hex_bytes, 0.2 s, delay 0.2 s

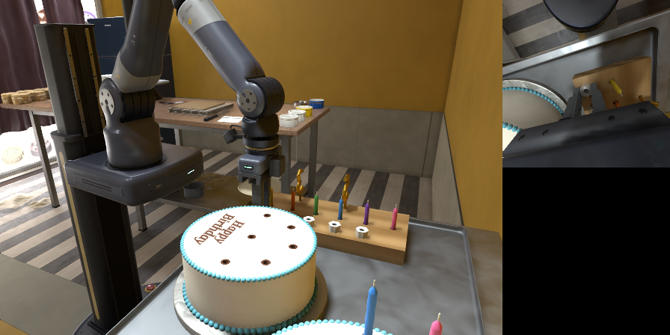R 13 325 640, -1 100 0, 43 0 90, 19. Base. Camera 378, -1 35 94, 100 2 0

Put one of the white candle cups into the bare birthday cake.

7E3786673800800800D91800800800
